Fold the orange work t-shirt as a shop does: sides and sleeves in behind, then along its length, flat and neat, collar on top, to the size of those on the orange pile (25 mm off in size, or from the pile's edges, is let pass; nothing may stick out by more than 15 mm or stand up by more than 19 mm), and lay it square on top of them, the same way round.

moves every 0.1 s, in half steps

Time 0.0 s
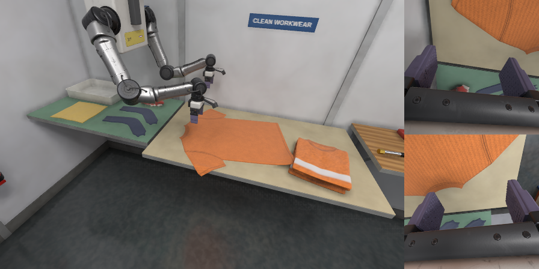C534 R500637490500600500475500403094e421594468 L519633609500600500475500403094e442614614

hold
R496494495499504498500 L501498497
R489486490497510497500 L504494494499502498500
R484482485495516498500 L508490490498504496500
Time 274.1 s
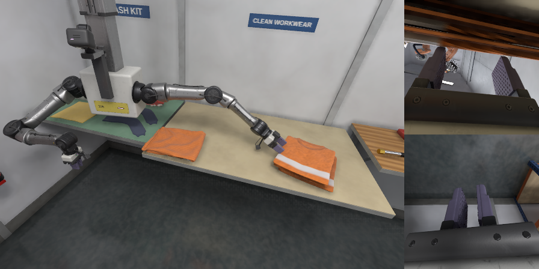C534 R334705454500600500490500401018e256663477 L627672477579545457547500588070e522612518

L463510515
L465510514
L470504512
L476502511
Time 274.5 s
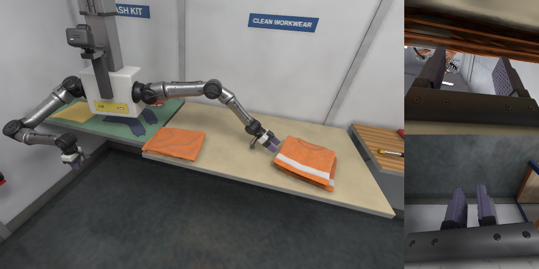C534 R334705454500600500490500401018e256663477 L619674480579545458547500588070e521603517

L480504509
L483508506
L490508502
hold
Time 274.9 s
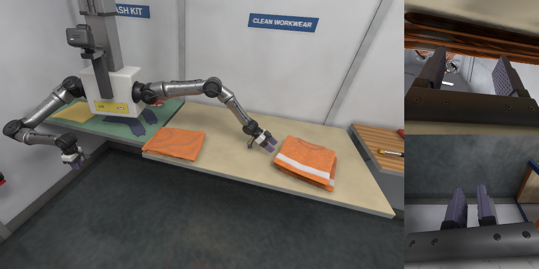C534 R334705454500600500490500401018e256663477 L616675481578545458547500588070e520600516

L500500500
hold
L500498500
L503490497500502500500
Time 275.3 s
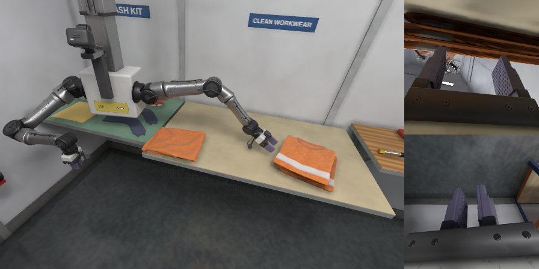C534 R334705454500600500490500401018e256663477 L616675481578545458548500588070e520600516

L507482492500504500500
L510474489500504500500
L513472485500504500500
L517478479500504500500
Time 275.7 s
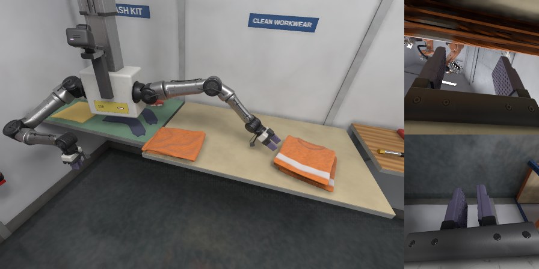C534 R334705454500600500490500401018e256663477 L619669478577546455550500586070e520599517

L522488472
L528494470
L528496470
L523496474
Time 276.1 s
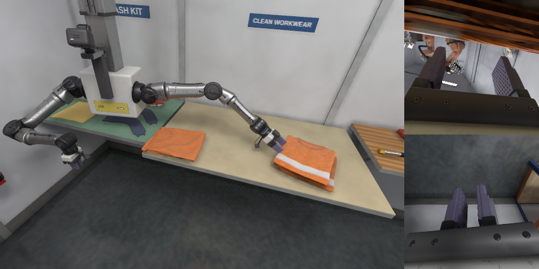C534 R334705454500600500490500401018e255663477 L625668472577546455551500586070e522607518

L520496477
L518498483
L517504485
L516510486500502500500
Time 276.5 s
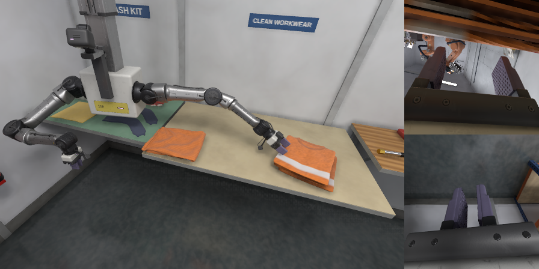C534 R334705454500600500490500401018e256663477 L628668468577545455551500586070e522614515

L513512490
L509516496
L506520499e500542504
L505516502e497534508
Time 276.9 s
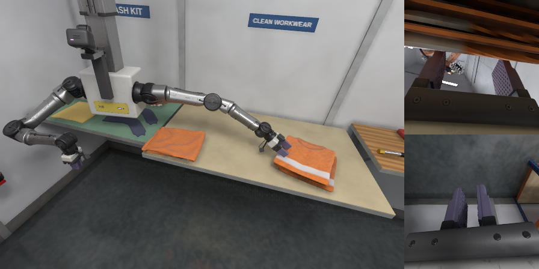C534 R334705454500600500490500401018e255663476 L630671467577545454551500586071e522623513

Le498518505
hold
hold
hold
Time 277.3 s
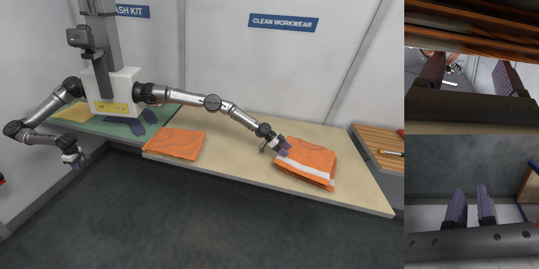C534 R334705454500600500490500401018e256663476 L631671467577545454551500586070e522625514

L497506499
L496508500
L496510500
L496512500
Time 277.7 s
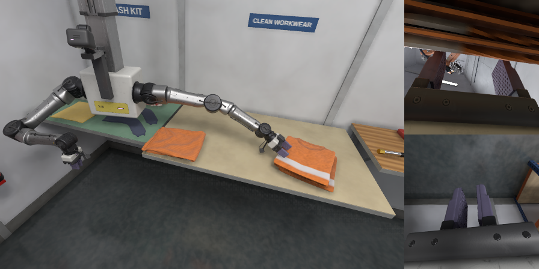C534 R334705454500600500490500401018e255663476 L631672467577545454551500586070e522625514

hold
L496510502
L497510499
Re500498500 Le499512503
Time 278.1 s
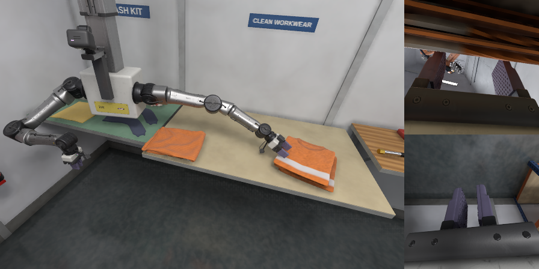C534 R334705454500600500490500401018e255664476 L631672467577544454551500586070e522626514

L495512503
hold
L494514501
L494514501
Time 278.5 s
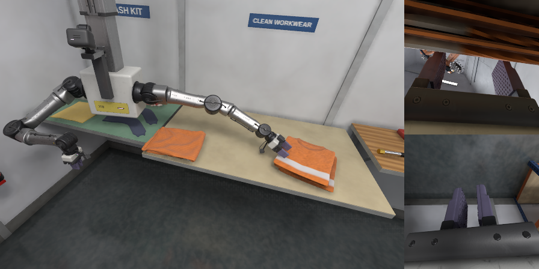C534 R334705454500600500490500401018e255663476 L631672467577544454551500586070e522627514

L494514501
hold
hold
hold
hold
